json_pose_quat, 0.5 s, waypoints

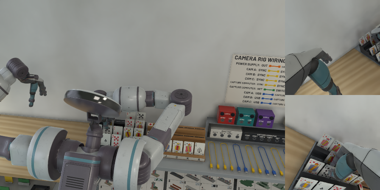R 616 78 110, -5 -7 -100, 99 -15 -3, 0, tips 21 43 153, 24 73 156, 9 54 92. L 490 450 305, 0 0 -100, -100 0 0, 119, tips 21 14 152, 30 -130 154, 6 -130 154. Camera -953 -417 1117, 88 16 -44, 20 -98 4
{"right": {"position": [0.616, 0.078, 0.110], "rotation": [0.012, 0.758, 0.651, -0.041], "gripper": 0.000, "thumb": [0.021, 0.043, 0.153], "index": [0.024, 0.073, 0.156], "middle": [0.009, 0.054, 0.092]}, "left": {"position": [0.490, 0.450, 0.305], "rotation": [0.000, 0.707, -0.707, 0.000], "gripper": 0.119, "thumb": [0.021, 0.014, 0.152], "index": [0.030, -0.130, 0.154], "middle": [0.006, -0.130, 0.154]}}

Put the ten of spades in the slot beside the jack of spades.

{"right": {"position": [0.613, 0.078, 0.106], "thumb": [0.021, 0.051, 0.153], "index": [0.025, 0.063, 0.155]}}
